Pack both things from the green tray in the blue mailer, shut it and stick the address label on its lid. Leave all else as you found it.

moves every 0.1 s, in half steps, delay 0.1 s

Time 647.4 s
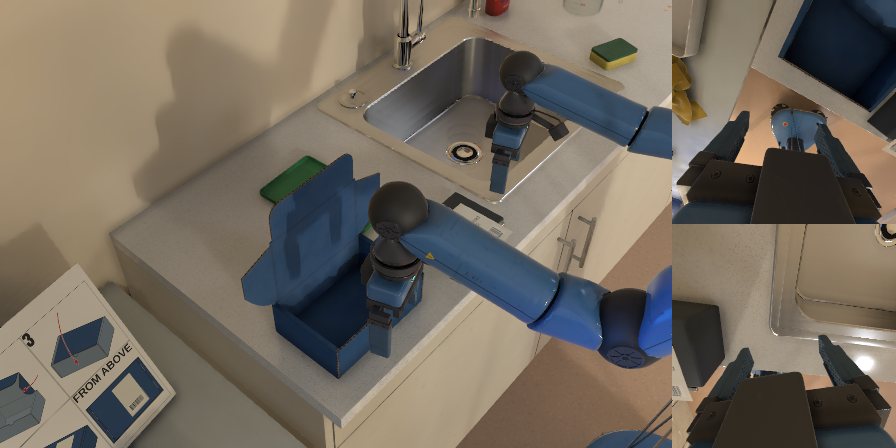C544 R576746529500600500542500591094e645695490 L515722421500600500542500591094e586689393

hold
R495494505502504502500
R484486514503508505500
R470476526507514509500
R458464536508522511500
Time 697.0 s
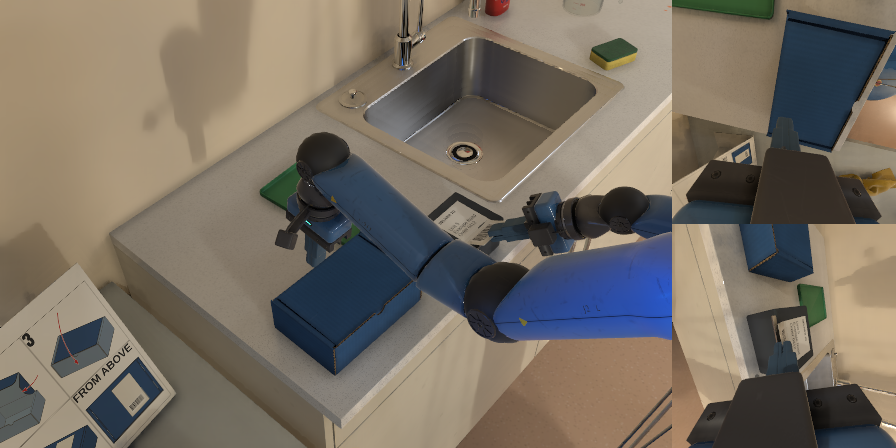C544 R562738483423554535459417538000e678693428 L485726458490599510572514432000e547678396

hold
hold
hold
R505490497
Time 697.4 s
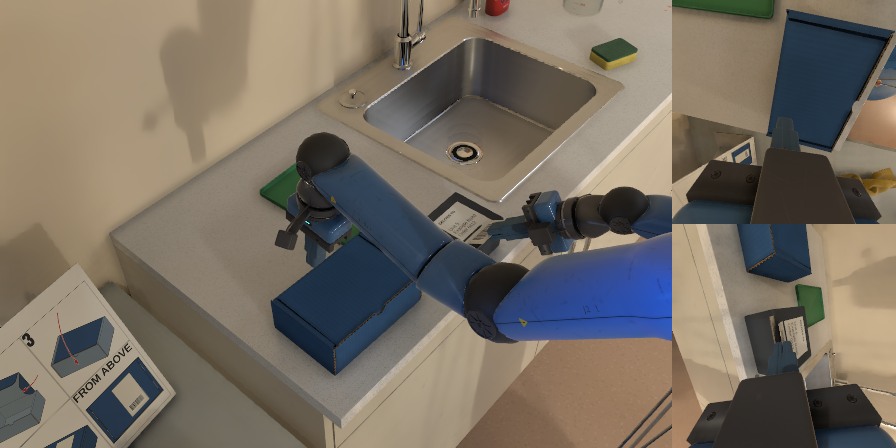C544 R562738483423554535459417538000e678693428 L485726458490599510572514432000e547678396

R505474497
R499462496
R485458492502500500500
R454462481504500503500
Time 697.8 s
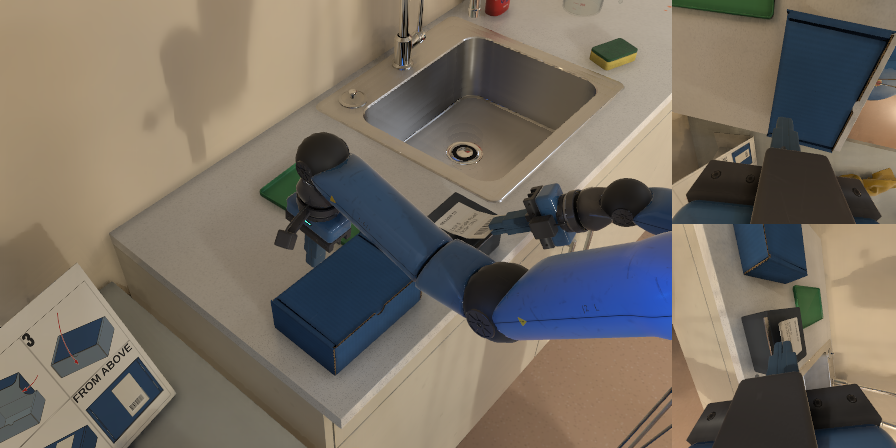C544 R561732483424555535458418538000e678693430 L485726458490599510572514432000e547678396

R425468473503498505500
R410472467505498507500
R406474462505500507500
R407474456505500507500
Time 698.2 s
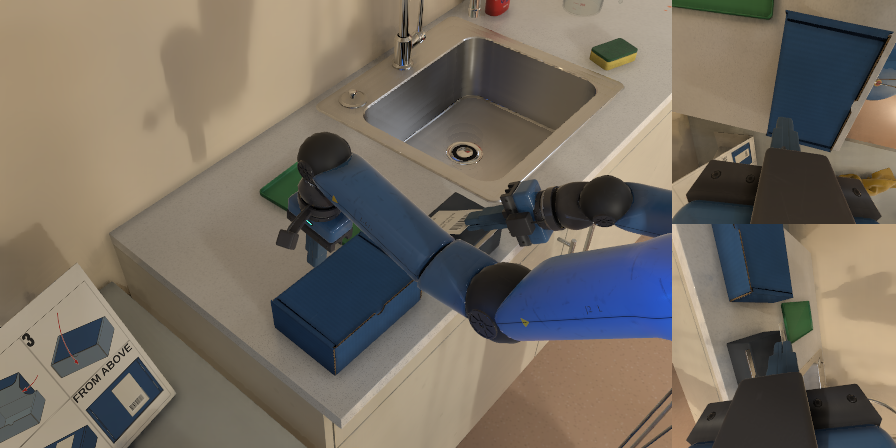C544 R545725476421550536462414535000e668699442 L486726458490599510572514432000e547678396

R410476453505500507500
R412484451507500507500
R412494449505502505500
R414508451503502505500
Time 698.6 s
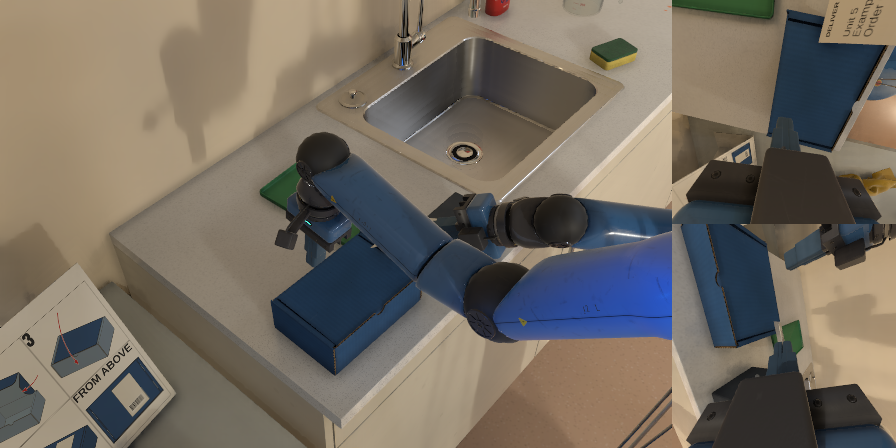C544 R525721465419544539466411531000e649702446 L486726458490599510572514432000e547678396

R417518456503502505500
R436520465504502503500
R459514476
R482508487
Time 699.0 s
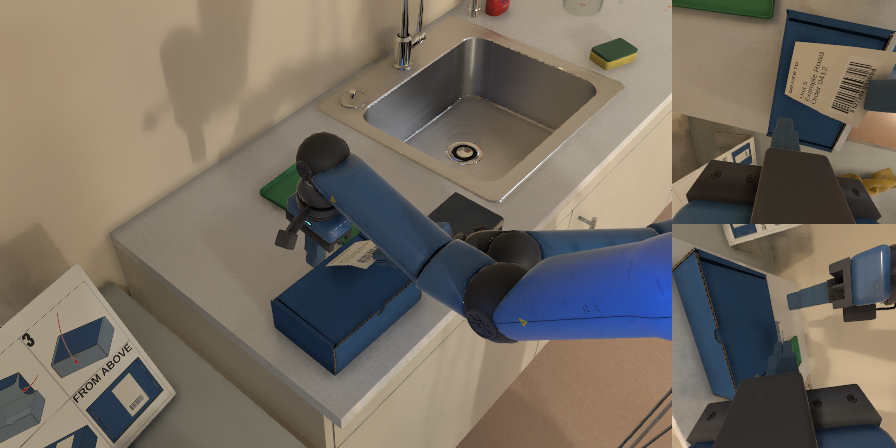C544 R508724456419541542469409529000e634702444 L485726458490599510572514432000e547678396

hold
R502498500
hold
R500502500
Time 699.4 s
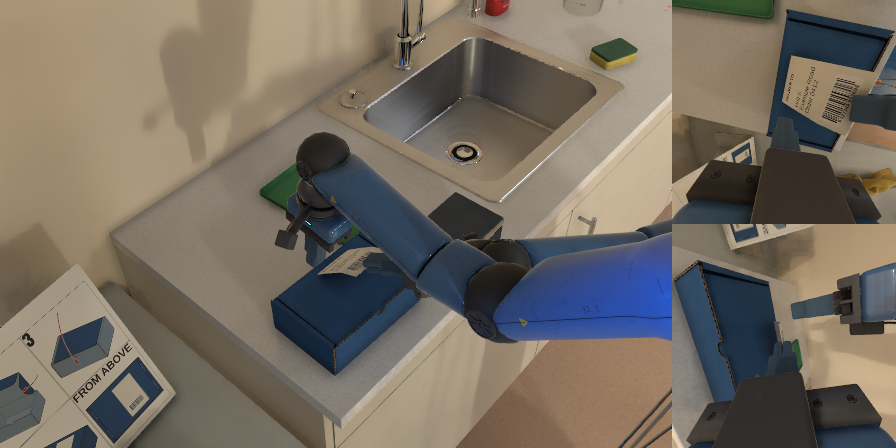C544 R507725455419541542469409529000e633702444 L486726458490599510572514432000e547678396

R500514500
R502524500500502500500
R504528499
R505528497 L502500502
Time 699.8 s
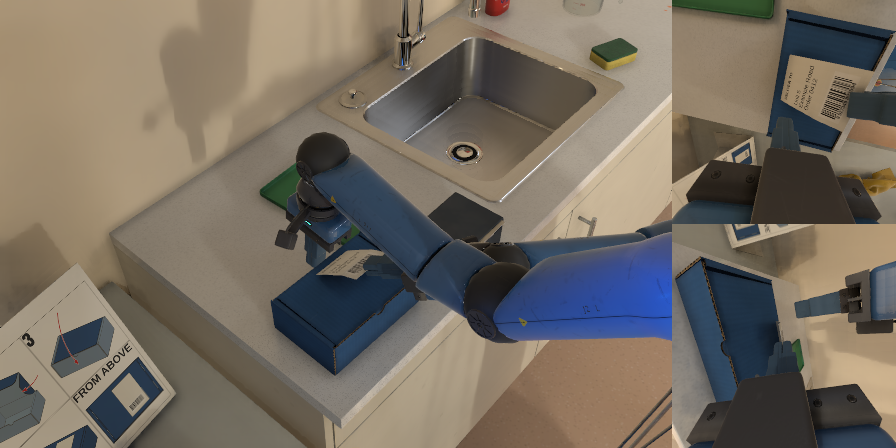C544 R507729455419541543470409530000e633702444 L485726458490599510572514432000e547678396

R507528495 L514510512500502500500
R507524495 L527522526
R505522495 L537536538
R505518497 L542544543500502500500
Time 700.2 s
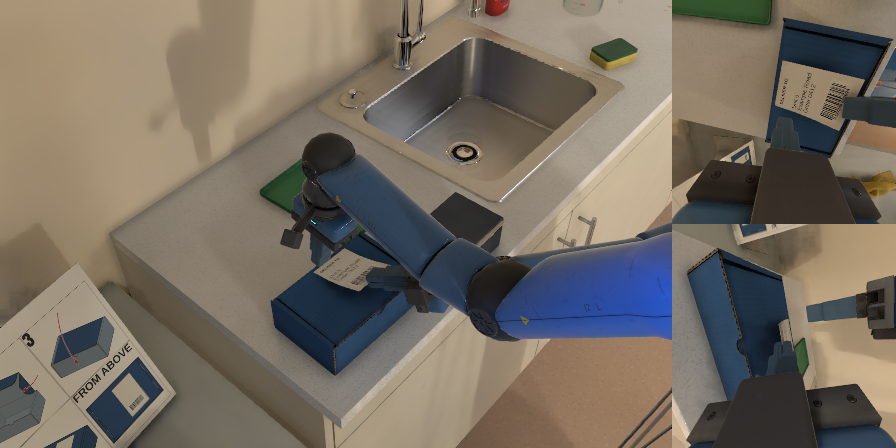C544 R508735454419541543470409530000e634702444 L489730462490599510571514431000e549678398

R502510498 L528548528
L509548509
L500540500
L500528498
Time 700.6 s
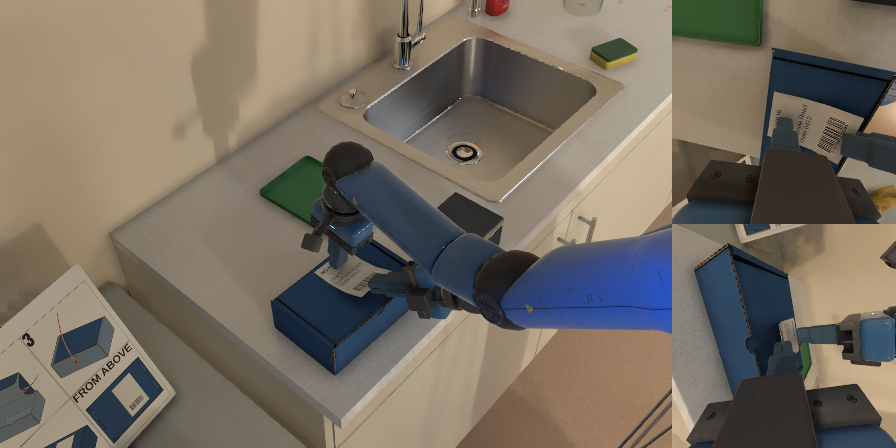C544 R509737454419541543470409530000e634702444 L494741468490599509571513431000e550678400

L500516498
R500500498500500500515 L500516498
hold
R500500498500500500500
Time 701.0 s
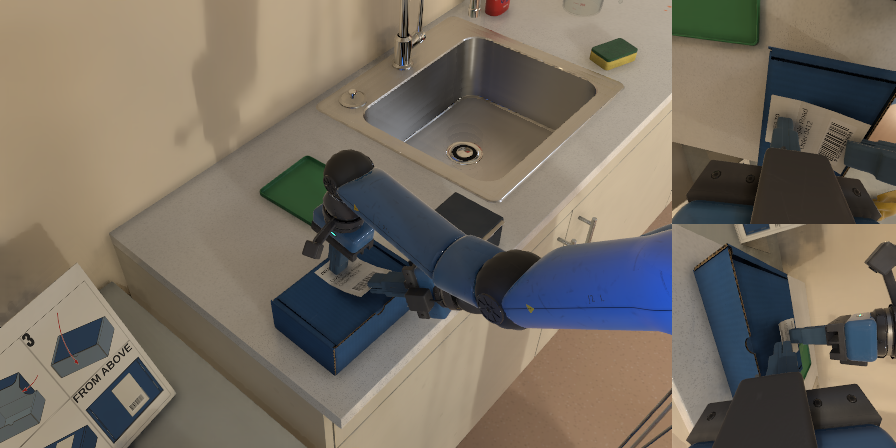C544 R509736454419541543470409529000e633702444 L494742467490599510571514430000e550678400

hold
hold
R500500500
hold
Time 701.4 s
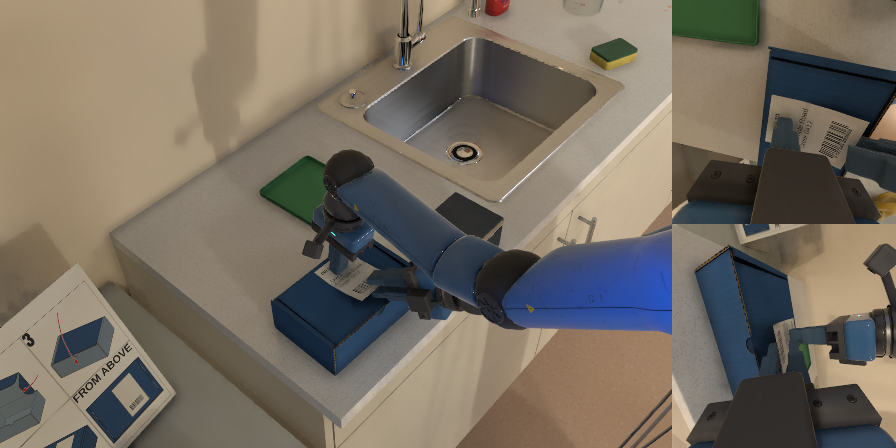C544 R509736453419540543470409529015e634702444 L494742467490599510571514431000e550677400

hold
hold
hold
R493502503
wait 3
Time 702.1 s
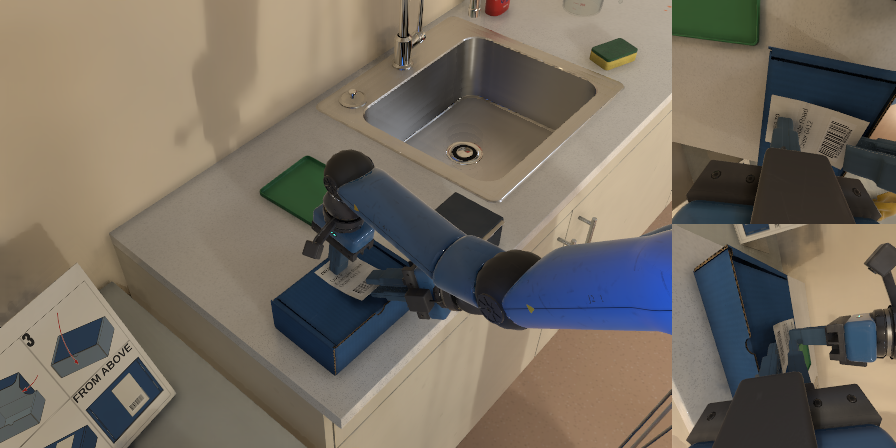C544 R508736454419540543470409529015e633702444 L494742467490599510571514431000e550678400

R513494496
R528488488
R546486488500498502500
R559488498499496504500
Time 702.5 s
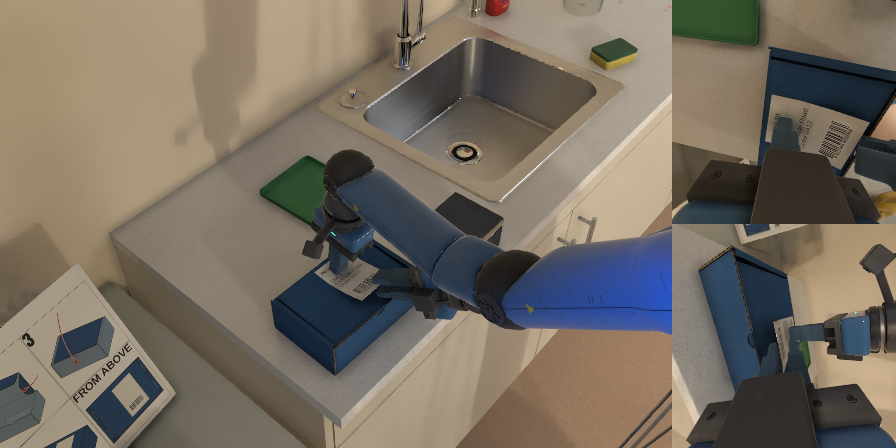C544 R513734452419540543470409529015e640702445 L494742467490599510571514431000e550678400

R564508521
R561530539500502500500 L500512498
R545534539500504498500 L503500494
R526526530501502496540 L510488487
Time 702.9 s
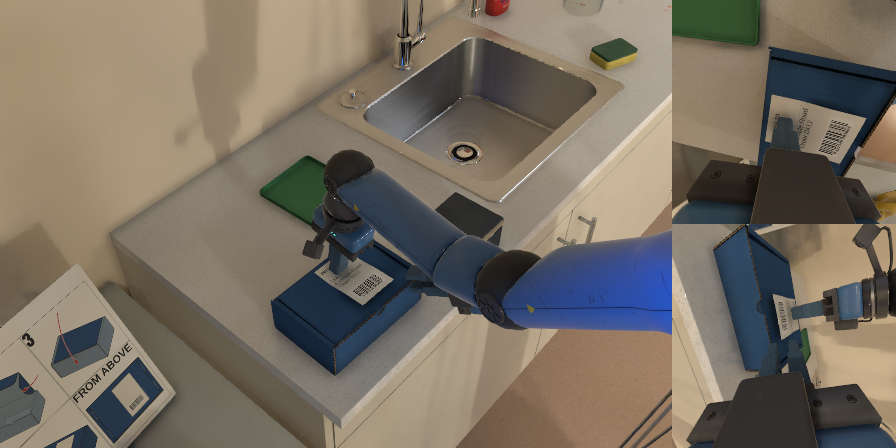C544 R527737457418540542471409529015e653702447 L494742467490599510571514431000e550678399

R512514516500502498540 L524486473
R504504503500500500540 L536496463
R502500498500500500540 L528514472
R502498498500500500540 L514526488
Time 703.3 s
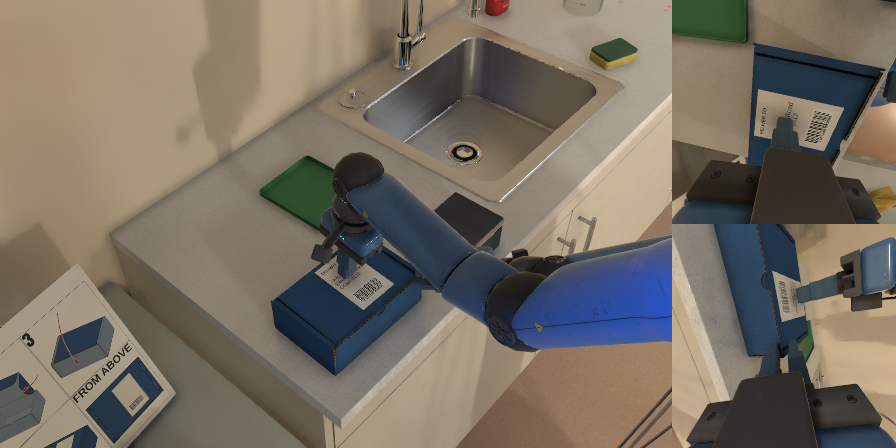C544 R529740460419541542470409530022e655701447 L500741462490599510571514431000e556685393

R500500500500500500540 L503520496
R497502504500500500540
R497502504500500500539
hold
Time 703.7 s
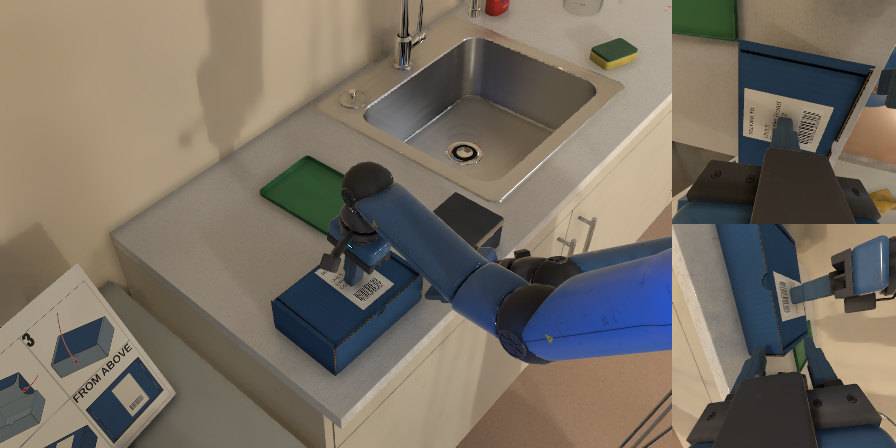C544 R530740460419540543470409530056e655701447 L500742461490599510571515431000e556685393

hold
hold
hold
hold
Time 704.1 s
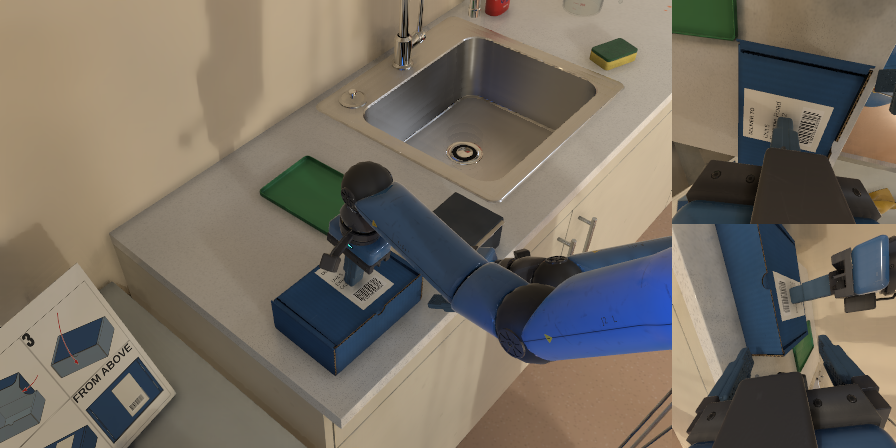C544 R530740460419540543470409529094e655701447 L500742461490599510571514431000e556685393

hold
L502512498
L502502498
L505490497
L516484484
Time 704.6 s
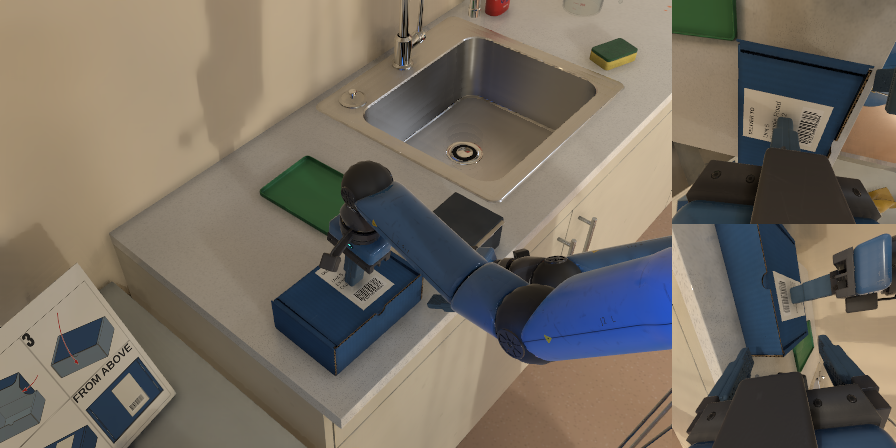C544 R529740460419541543470409530094e655701447 L501741461490599510571514431000e557686392

L528484472
L531500468
L524512475
L514522486
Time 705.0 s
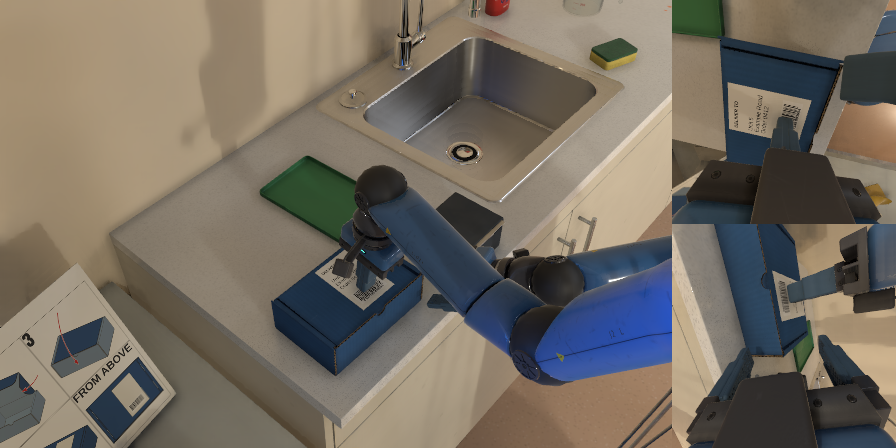C544 R530740460419540543470409530094e655701447 L507741455490599510571514431000e562691387

L503524496
L498516502
hold
hold
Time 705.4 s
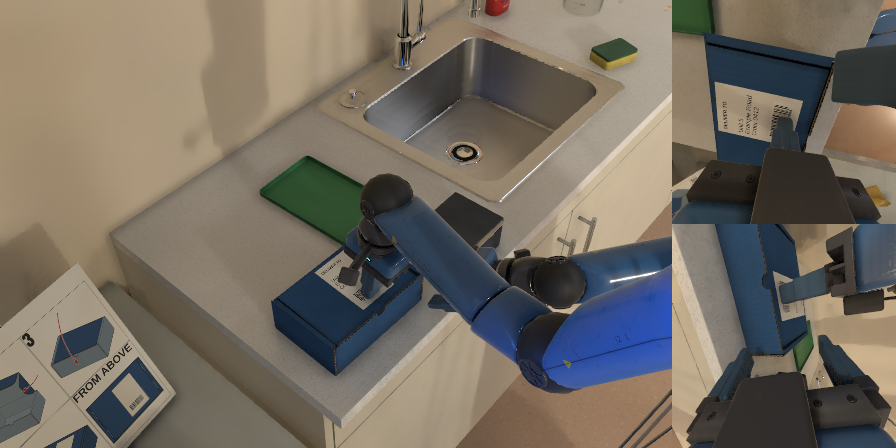C544 R530740460419540543470409529094e655701447 L507742454490599510571514431000e562691386

hold
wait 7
L498494502
L502470498500500500540
L514444486500500500540
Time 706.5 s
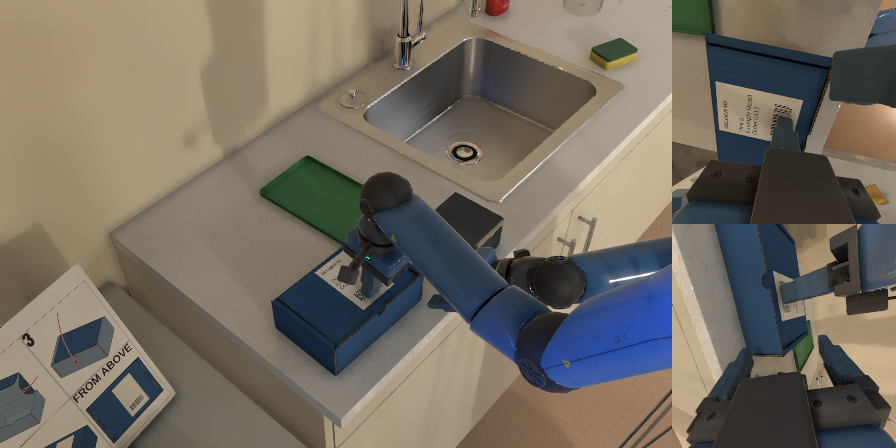C544 R530740460419540543470409530094e655701447 L508740454490599510571514431000e562691386

L528430472500500500540
L531436470500500500540
L526454475500500500540
L514478488500500500540
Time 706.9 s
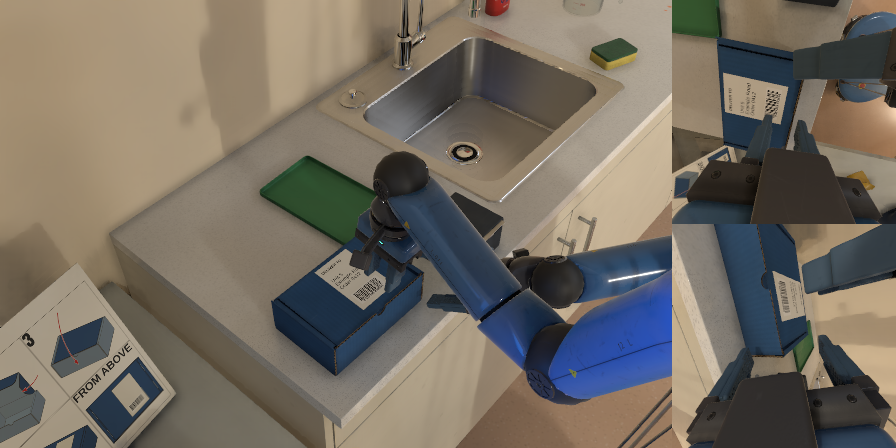C544 R530740460419540543470409530094e655701447 L513726448490599510571514431048e566693383

L502494498498500498540
L498500502498500498532
hold
hold
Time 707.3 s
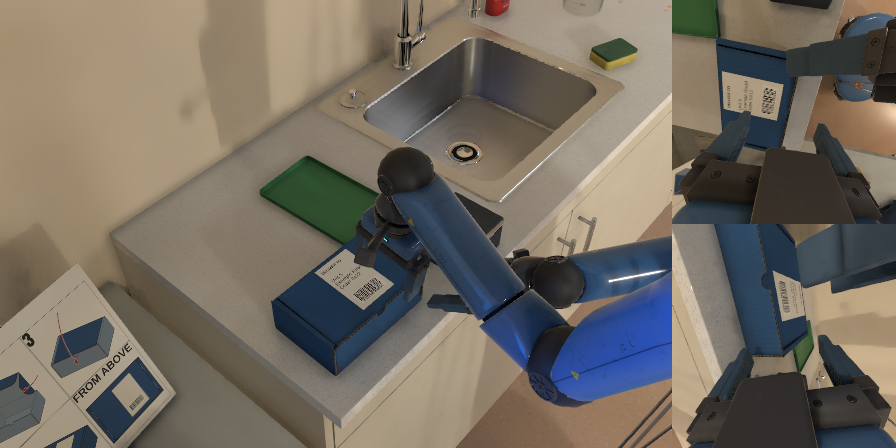C544 R529740460419541543470409530094e655701447 L514726448491599509571513431094e565693383

hold
hold
hold
hold
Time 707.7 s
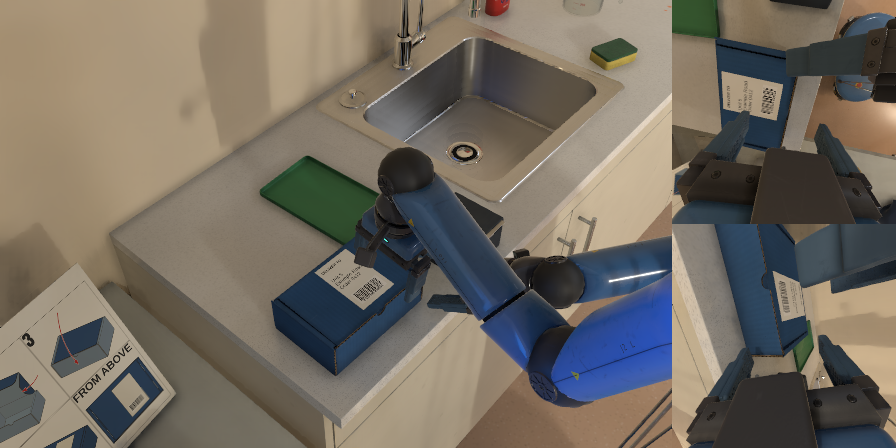C544 R530740460419540543470409530094e655701447 L514726448491599509571513431094e565693383

hold
hold
hold
hold
hold
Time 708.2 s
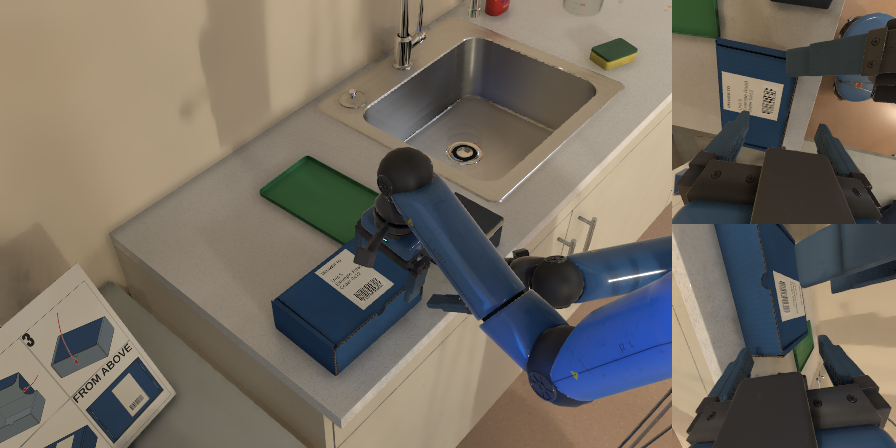C544 R530740460419540543470409530094e655701447 L514726448491599509571513431094e565693383

hold
hold
hold
hold
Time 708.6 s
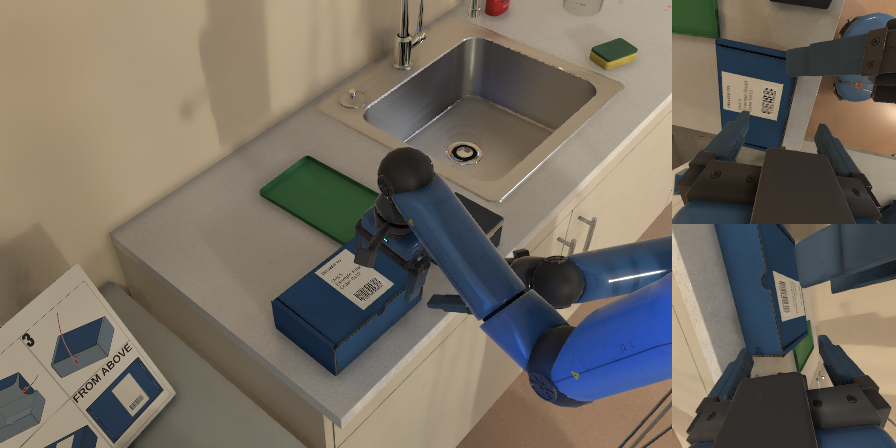C544 R530740460419540543470409530094e655701447 L514726448491599509571513431094e565693383

hold
hold
hold
hold
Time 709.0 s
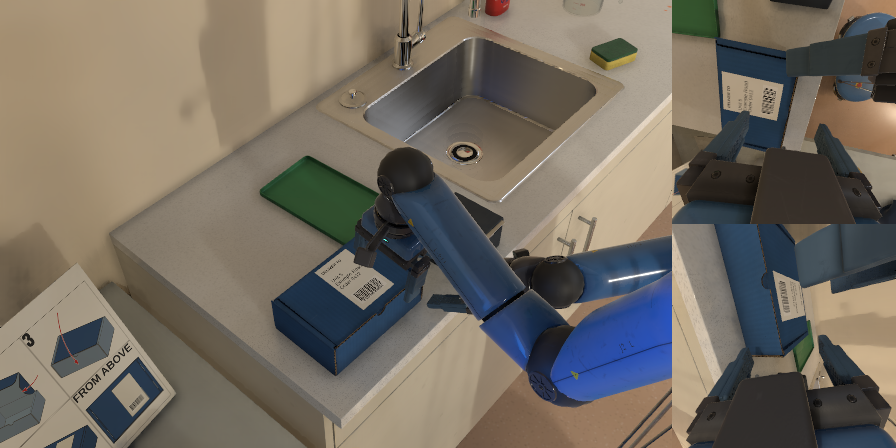C544 R530740460419540543470409530094e655701447 L514726448491599509571513431094e565693383

done
